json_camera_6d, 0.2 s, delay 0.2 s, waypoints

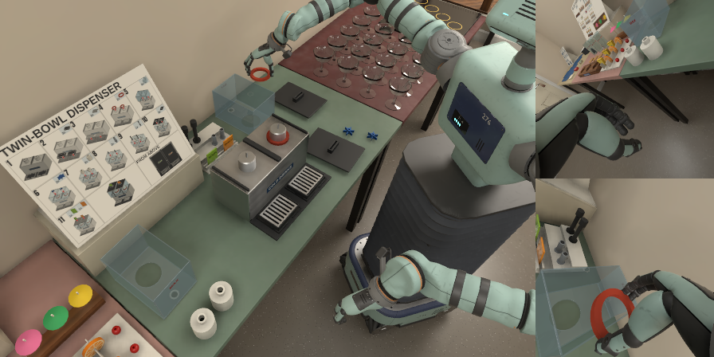R -27 -369 1320, -1 62 79, -99 -11 8, 65, tips 13 -1 105, 20 76 105, 5 77 105. L 187 315 880, -1 63 78, 94 -27 22, 15, tips 13 -25 105, 18 -53 105, 4 -53 105. Base. Camera 1807, 1 -62 -78
{"right": {"position": [-0.027, -0.369, 1.320], "rotation": [-0.137, 0.779, -0.612, -0.991, -0.115, 0.076], "gripper": 0.065, "thumb": [0.013, -0.001, 0.105], "index": [0.020, 0.076, 0.105], "middle": [0.005, 0.077, 0.105]}, "left": {"position": [0.187, 0.315, 0.880], "rotation": [-0.344, -0.733, 0.587, 0.939, -0.265, 0.220], "gripper": 0.015, "thumb": [0.013, -0.025, 0.105], "index": [0.018, -0.053, 0.105], "middle": [0.004, -0.053, 0.105]}, "base": [0.000, 0.000, 0.000]}

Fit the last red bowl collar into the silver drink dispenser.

{"right": {"position": [-0.037, -0.310, 1.234], "rotation": [-0.134, 0.778, -0.614, -0.991, -0.111, 0.077], "gripper": 0.050, "thumb": [0.014, 0.013, 0.106], "index": [0.019, 0.068, 0.106], "middle": [0.005, 0.071, 0.105]}, "left": {"position": [0.187, 0.315, 0.880], "rotation": [-0.344, -0.736, 0.582, 0.939, -0.261, 0.225], "gripper": 0.016, "thumb": [0.013, -0.025, 0.105], "index": [0.018, -0.053, 0.105], "middle": [0.004, -0.053, 0.105]}, "base": [0.000, 0.000, 0.000]}
